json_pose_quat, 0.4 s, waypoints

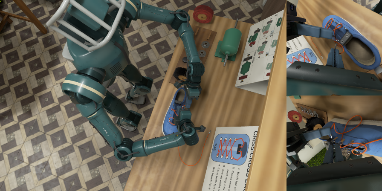R 443 -105 133, -39 65 -65, 9 -67 -73, 8. L 479 -62 113, 5 -60 -80, -37 73 -57, 3. Base. Camera 471 -415 1252, -19 28 -94, 94 32 -10
{"right": {"position": [0.443, -0.105, 0.133], "rotation": [0.385, -0.900, -0.121, 0.165], "gripper": 0.008}, "left": {"position": [0.479, -0.062, 0.113], "rotation": [0.037, 0.187, -0.930, 0.313], "gripper": 0.003}, "base": [0.000, 0.000, 0.000]}

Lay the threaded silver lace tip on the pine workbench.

{"right": {"position": [0.439, -0.098, 0.126], "rotation": [0.385, -0.900, -0.122, 0.165], "gripper": 0.009}, "left": {"position": [0.474, -0.066, 0.113], "rotation": [0.038, 0.188, -0.930, 0.312], "gripper": 0.000}}
